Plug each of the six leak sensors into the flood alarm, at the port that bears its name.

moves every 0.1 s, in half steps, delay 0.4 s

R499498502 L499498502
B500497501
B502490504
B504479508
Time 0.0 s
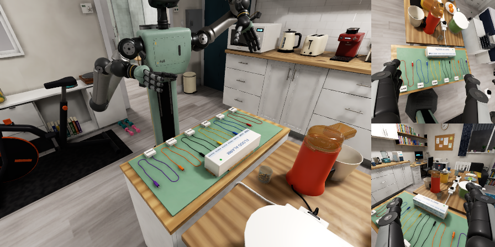C532 R481563436593516467467493406126t500425645i523574647m500574647r477574647e375609484 L579542503502578437418465454126t500576645i523426647m500426647r477426647e590509619

B506468512
R489502495 B507459516
B509451519
B510445522
B512440524
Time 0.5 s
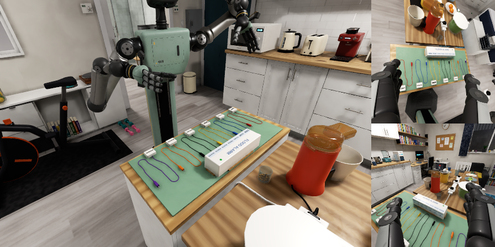C532 R479563433593516468469493405126t500425645i523574647m500574647r477574647e372609480 L577542502503578437419464453126t500576645i523426647m500426647r477426647e586509618

B513436525
B513435525
B512434526
B512436526
B512439524
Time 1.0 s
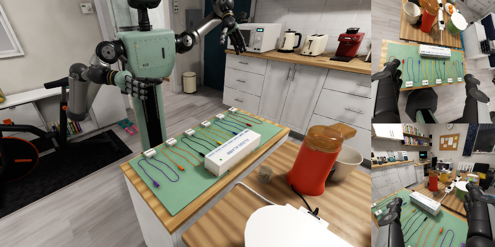C532 R464563414596516477477493403126t500425645i523574647m500574647r477574647e354609451 L555542491508578438424465446126t500576645i523426647m500426647r477426647e554509608

B510444522
B509449520
L500500504 B508457517
B506466513
B504476510
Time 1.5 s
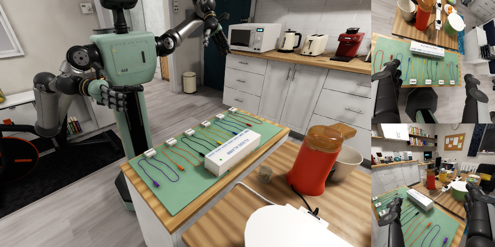C532 R451563393598516486487493401126t500425645i523574647m500574647r477574647e338609420 L535542478514578439429465439126t500576645i523426647m500426647r477426647e523509595

B503486506
hold
hold
hold
hold
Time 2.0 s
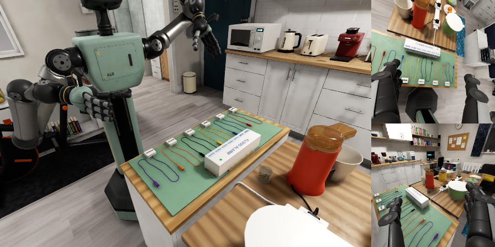C532 R445563383598516490491493401126t500425645i523574647m500574647r477574647e331609404 L525542472517578440432465436126t500576645i523426647m500426647r477426647e508509588

hold
hold
hold
hold
hold
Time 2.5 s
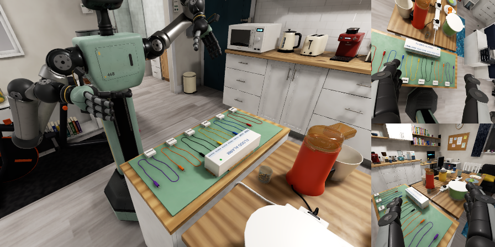C532 R446563383598516490491493401126t500425645i523574647m500574647r477574647e331609404 L526542472517578439432465436126t500576645i523426647m500426647r477426647e508509588

Li500497499r500497499
Li500488494r500488494
Li500486493r500486493
Li500481489r500481489
Li500485491r500485491
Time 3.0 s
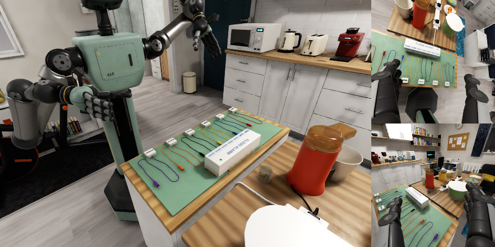C532 R446563383598516490491493401126t500425645i523574647m500574647r477574647e331609404 L525542472517578439432465436126t500576645i523425646m500426647r477425646e508509588

Li500487491r500487491
Li500491493r500491493
hold
Lt500499500m500501500
R496498500 L501504503498496504500t500495500m500505500
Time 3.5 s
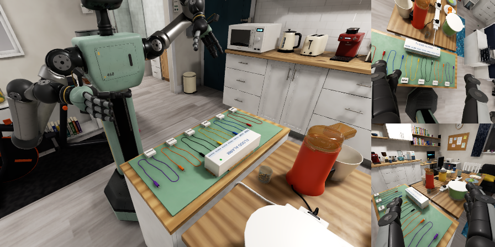C532 R446563383598516490491493401126t500425645i523574647m500574647r477574647e331609404 L525542472517578439432465436126t500576645i523402634m500426647r477402634e508509588

R492498499 L506510505498492510500t500492500m500508500
R485500493 L513516510498486514500t500490500m500510500
R480500491 L517522512498480519500t500489500m500510500
R471498487 L522530514496474527500t500491500m500510500
R464498483 L527540517495466535500t500493500m500511500
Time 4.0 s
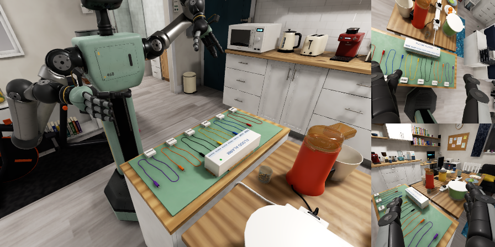C532 R445563383598516490491493401126t500425645i523574647m500574647r477574647e331609404 L526543472516578439435462434123t500571645i523398629m500431647r477398629e509511588

R457500478 L531544519495458540500t500494500m500511500e516542503
R452498476 L533546519496452542500t500494500m500511500e506530507
R444498472 L534546518496450542500t500493499m500511497e500520509
R439500470 L532546517497450540500t500493499m500511492e494506508
R440500468 L532546517500450539500t500492499m500511488e497506507
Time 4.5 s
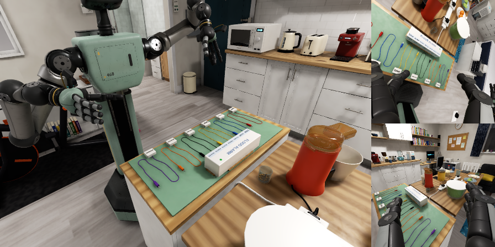C532 R437563379598516490491493401126t500425645i523574647m500574647r477574647e325609408 L533553476510579440469446422094t500559646i523398629m500447647r477398629e514521588

R440500468e467488514 L532546517500450539500t500492499m500511487e504516502
R443498470e453476516 L531546514500450539500t500491496m500510491e510522498
R447498471e458478514 L531546514500448538500t500490493m500510495e510520498
R450498475 L530546516501446536500t500491490m500510498e509518495
R454498477 L531546514501446536500t500490487m500510499
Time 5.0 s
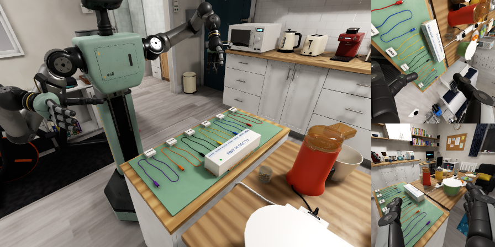C532 R422563370598516490491493401126t500425645i523574647m500574647r477574647e317607413 L543566481506581442529443423067t500549645i523398629m500465635r477398629e514526590

R459500479e478486510 L532548512501444536500t500490490m500505500
R464500482e466478511 L531550510502444534500t500491494m500505500
R469498486e472480509 L531550510503444532500t500493498
R473498488 L533552510504442530500t500494500
R478498490 L533554509503442528500t500494500
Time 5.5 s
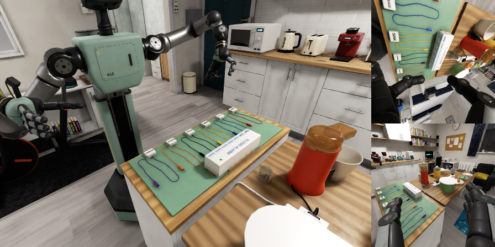C532 R409563363598516490491493401126t500425645i523574647m500574647r477574647e310603416 L552579484505584446579464451037t500534631i523398629m500479630r477398629e516531589

R482500492 L534558507503442528500t500494500
R486500496 L538560504502440525500t500495500
R492498499 L540562503503440521500t500496500
R496498500 L544570500507440519500t500498499m500505498
L550576496508440517500t500501500m500501500
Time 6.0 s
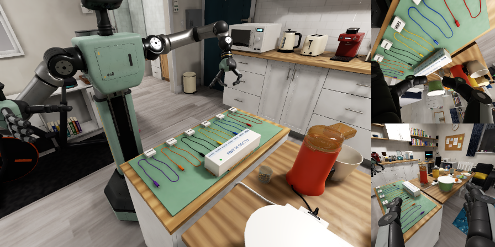C532 R403563360598516490491493401126t500425645i523574647m500574647r477574647e305600418 L562595486508587451600491501025t500524629i523398629m500482631r477398629e520538586

L555580494509448513500t500500499m500501500e528574443
L557582495513458510500t500498500m500498501e530552434
L558578493516474509500e532536425
L556574493518488508500e532526416
L550564492518496508500t500499500e530510415
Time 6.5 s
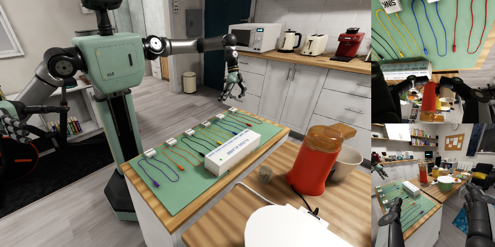C532 R402563359598516490491493401126t500425645i523574647m500574647r477574647e305599418 L575615486515592463585507553021t500522629i523398629m500484630r477398629e527556575

L538554493518500508500e524504419
L528544495514500508500e520500428
L517536497512500508500e515494439
L509524500508500506500
L504514500
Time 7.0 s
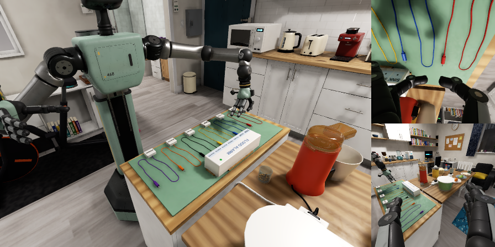C532 R402563359598516490491493401126t500425645i523574647m500574647r477574647e305600418 L589635485510597480577506564020t500520629i523398629m500482631r477398629e535562554

L501508503502500501500
hold
hold
hold
hold
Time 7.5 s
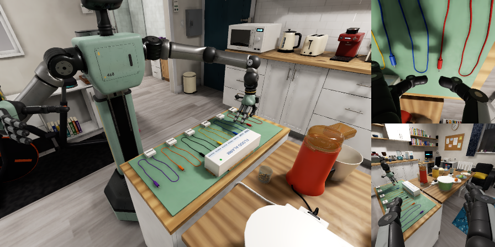C532 R402563359598516490491493401126t500425645i523574647m500574647r477574647e305600418 L592642484505599486576505564020t500520629i523398629m500482631r477398629e537561544

hold
hold
R497498503 L497496501
hold
hold
L499498502
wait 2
L501502507
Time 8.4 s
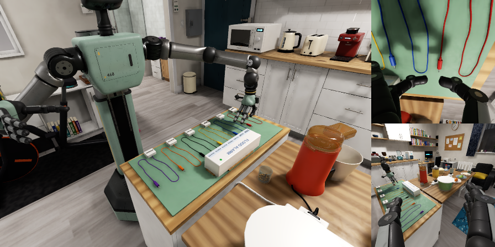C532 R402563359598516490491493401126t500425645i523574647m500574647r477574647e305600418 L592642484505599486576505564020t500520629i523398629m500482631r477398629e537562544

L506506511500498500500e500494500
L509520515e501492498
L509536513500498500500e497502497
L504546511500498500500
L500548504
L499538502
L499530502
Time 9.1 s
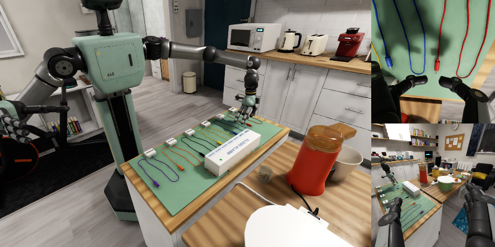C532 R402563359598516490491493401126t500425645i523574647m500574647r477574647e305600418 L593645487505599486576505565020t500520629i523398629m500482631r477398629e537561544

L499520502
L497512501
L497504501
hold
hold
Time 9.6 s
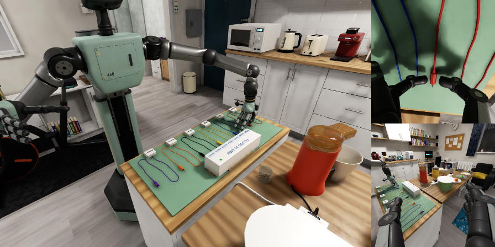C532 R402563359598516490491493401126t500425645i523574647m500574647r477574647e305600418 L594656488505599486575505566020t500520629i523398629m500482631r477398629e536565542

hold
L498500499
hold
L499502502
L499498502
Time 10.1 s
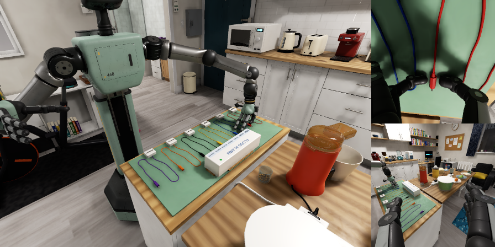C532 R402563359598516490491493401126t500425645i523574647m500574647r477574647e305600418 L594657488505599486575505566020t500520629i523398629m500482631r477398629e536565542

hold
hold
hold
hold
hold
Lt500497500m500503500
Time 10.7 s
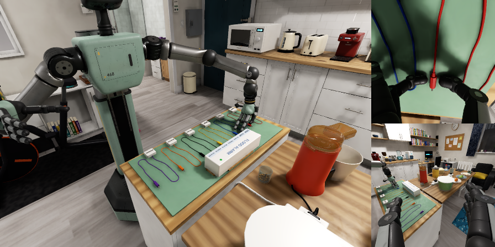C532 R402563359598516490491493401126t500425645i523574647m500574647r477574647e305600418 L594657487505599486575505566020t500520629i523398629m500482631r477398629e536565542

Lt500495500m500505500
hold
Lt500496500m500505500
Lt500497500m500505500
Lt500499500m500501500
Lt500494496i500501501m500511493r500501501
Lt500487490i500504503m500522483r500504504
Lt500482486i500507506m500529475r500507506
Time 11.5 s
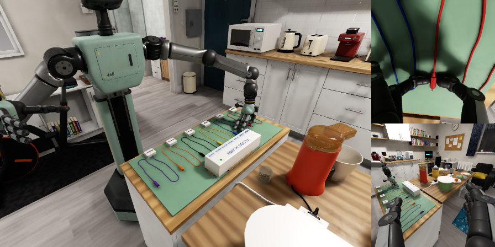C532 R402563359598516490491493401126t500425645i523574647m500574647r477574647e305600418 L594657487505599486575505566010t500515629i523398629m500488631r477398629e536565542

Li500507505m500527478r500508506
Lt500482488i500506505m500528478r500507505
Li500506505r500506505
Li500507505m500529478r500507504
Lm500529477r500507504
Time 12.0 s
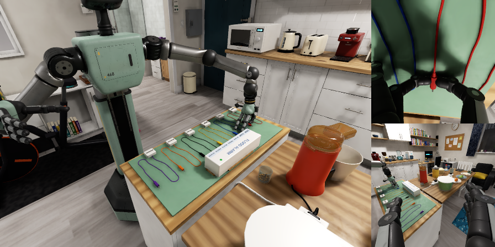C532 R402563359598516490491493401126t500425645i523574647m500574647r477574647e305600418 L594657487505599486575505566005t500513627i523403634m500490629r477403634e536565542

L499498502r500506504
Li500507504r500507504
L499494502
L497486501500500500500i500507504r500503502
L496472500497500503500i500507504r500503501
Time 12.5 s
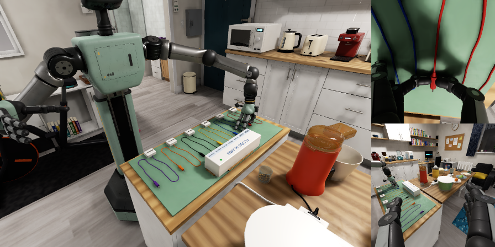C532 R402563359598516490491493401126t500425645i523574647m500574647r477574647e305600418 L594657487505599486575506566005t500513627i523407637m500490630r477414641e536565542

L492454499491500509500i500507504
L485440495489500515500i500507504r500501500e503470503
L475436488485502519500i500507503r500502501e506464501
L458444476483502523500e504468502
L441458460482502525500e504472502
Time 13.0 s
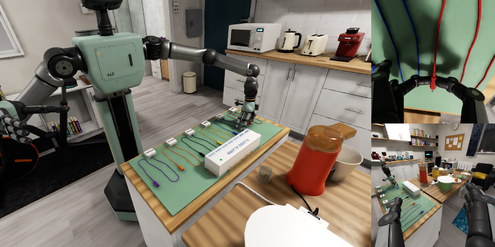C532 R402563359598516490491493401126t500425645i523574647m500574647r477574647e305600418 L593651487501599483575510565005t500513627i523415642m500490630r477420644e537563543

L428474445482502525500e501478503
L421488438483502523500e498492504
L418500434484500521500e500510500
L421508431484500521500e501518492
L431516434485502519500e502526481
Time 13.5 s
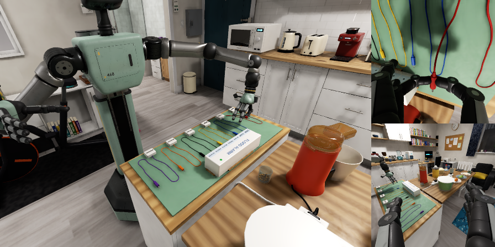C532 R402563359598516490491493401126t500425645i523574647m500574647r477574647e305600418 L580638478481593468571535561005t500513627i523422645m500490630r477421645e538555545

L445522438487502518500
L461524449489500515500
L478526461491500511500
L490522474492500507500
L496518485496500505500
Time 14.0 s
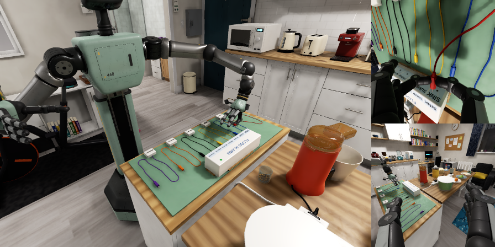C532 R402563359598516490491493401126t500425645i523574647m500574647r477574647e305600418 L561641459465583457564555554005t500513627i523422645m500490630r477422645e537560543

L499510493497500503500
L501504498
L498502499
hold
hold
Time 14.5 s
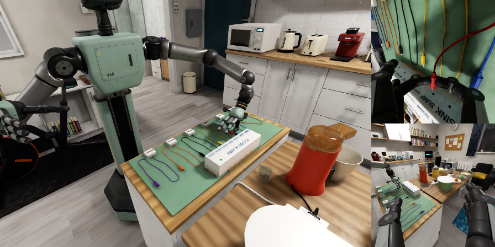C532 R402563359598516490491493401126t500425645i523574647m500574647r477574647e305600418 L558647452459578452560562551005t500513627i523422645m500490630r477422645e537564537

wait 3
L500498500499500502500
L502500496
L503502493497500503500
L503502493497500503500
L502502495497500503500
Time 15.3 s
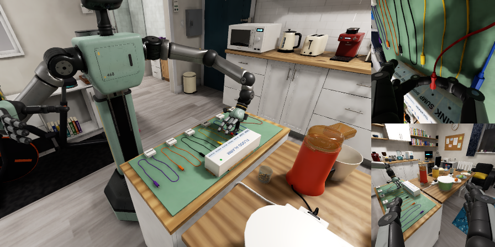C532 R402563359598516490491493401126t500425645i523574647m500574647r477574647e305600418 L558647452459577452559563550005t500513627i523422645m500490630r477422645e537565536

L502500495497502503500
L502502495496500505500
L503500493
L502502495497500503500
L502500495497500503500
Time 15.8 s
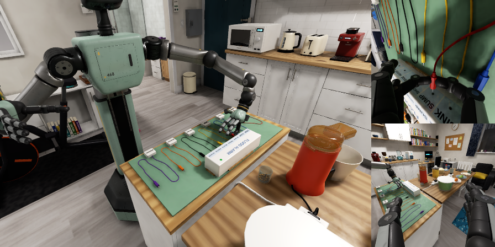C532 R402563359598516490491493401126t500425645i523574647m500574647r477574647e305600418 L559648450456575450558566548005t500513627i523422645m500490630r477422645e537566531

L502502495498500504500
L503500493
L505498494
L505498494
L505498494
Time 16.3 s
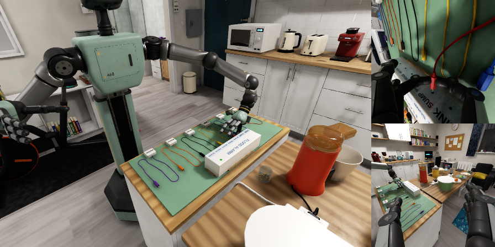C532 R402563359598516490491493401126t500425645i523574647m500574647r477574647e305600418 L560649448454572448555569546005t500513627i523422645m500490630r477422645e537566526

L507496494
L508496493
L506498492
L509496491
L509494491
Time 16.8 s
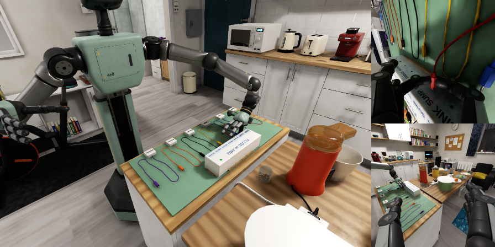C532 R402563359598516490491493401126t500425645i523574647m500574647r477574647e305600418 L561649446453571448555570546005t500513628i523422645m500490630r477422645e536566522

L509496489
L509496489
L499498502500500500500
L497496503498500499500
L499498502
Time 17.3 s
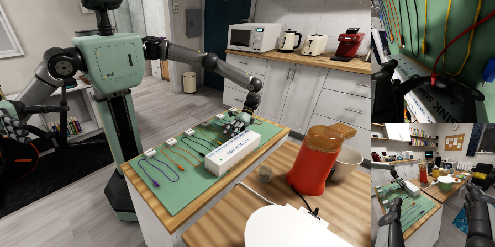C532 R401563359598516490491493401126t500425645i523574647m500574647r477574647e305600418 L563649444453572448555570546005t500513628i523422645m500490630r477422645e535566515

hold
hold
hold
L499498502
hold
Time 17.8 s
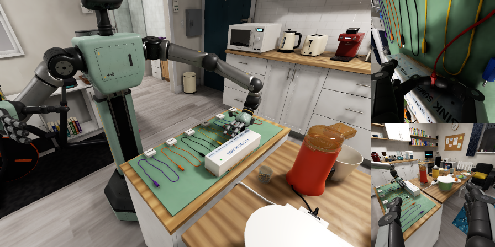C532 R402563359598516490491493401126t500425645i523574647m500574647r477574647e305600418 L563649444453571448555570546005t500513628i523422645m500490630r477422645e535566516

hold
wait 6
Lt500488493m500520487
Lt500498499m500504498
L499496502t500501500m500501500
Lm500499500
